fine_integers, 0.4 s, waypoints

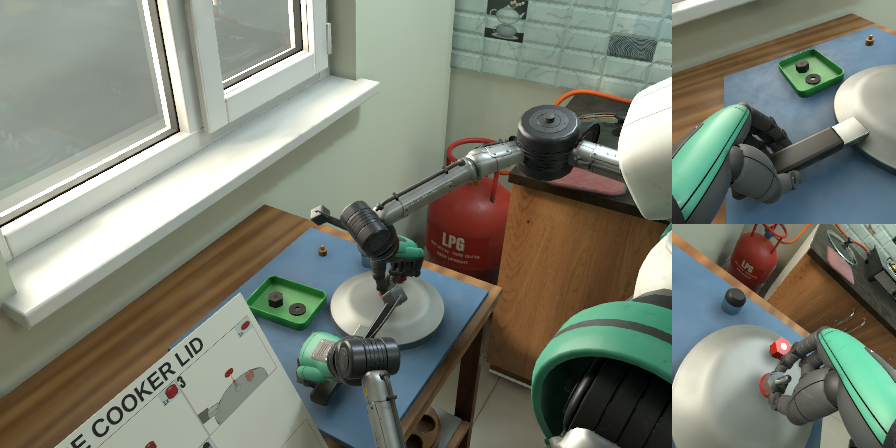R 514 -45 76, 0 0 -100, 8 -100 0, 10, tips 14 29 124, 20 63 126, 6 45 63, -10 43 56, -22 42 51. L 478 146 45, 9 -40 -91, -99 -13 -4, 26, tips 15 -25 124, 20 -67 126, 5 -66 125, -12 -65 121, -28 -63 109. Base. Camera -2 690 819, 54 -62 -56, -76 -64 -3
51404,-4453,7588,31365,1185,-43,1041,1410,2893,12423,2040,6333,12573,631,4535,6263,-1018,4257,5604,-2189,4170,5110,47787,14617,4525,21364,-18885,5011,2622,1483,-2536,12431,1983,-6692,12603,450,-6624,12534,-1224,-6495,12114,-2757,-6323,10853,0,0,0

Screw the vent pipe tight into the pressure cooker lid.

51352,-4372,7535,31364,-70,-61,0,2635,5464,11459,1936,3926,11599,628,4543,6265,-1032,4285,5596,-2141,4141,5137,47788,14622,4491,21360,-18878,4985,1106,1783,-5636,11331,2083,-4892,12003,407,-5958,12301,-1232,-6145,12059,-2825,-5952,10781,2,-5,-1
